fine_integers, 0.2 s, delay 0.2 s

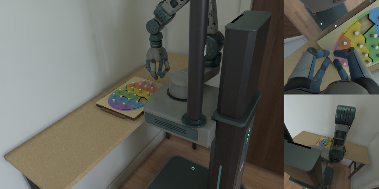R 286 -131 884, 0 0 -100, 98 20 0, 24, tips 0 -22 157, 21 0 157, 0 21 157, -21 0 157. Base. Camera -339 800 1454, 53 -67 -52, -81 -58 -8
28573,-13065,88418,-19871,-24295,-60,2405,0,-2182,15724,2149,0,15701,0,2122,15740,-2141,0,15746,0,0,0

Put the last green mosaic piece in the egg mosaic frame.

26380,-23179,87840,-25417,-18432,-32,2440,0,-2243,15738,2149,0,15696,0,2120,15735,-2229,0,15758,-1,1,1
